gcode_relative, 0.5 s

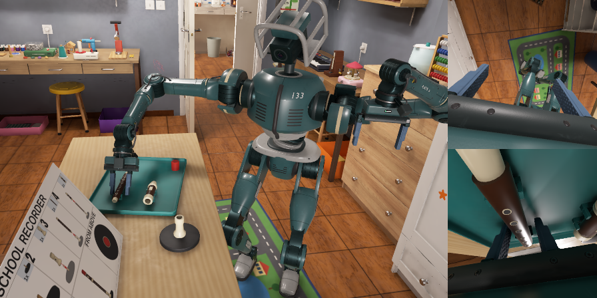R 513 -437 20, 52 22 -82, -39 92 0, 41. L 300 338 293, 0 0 -100, 27 -96 0, 110. Base. Camera 1323 271 718, -83 -33 -45, -39 92 4

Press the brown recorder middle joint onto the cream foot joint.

T1 G91 G1 X0.5 Y0.1 Z0.6 A0.0 B0.3 C0.0 S1.4
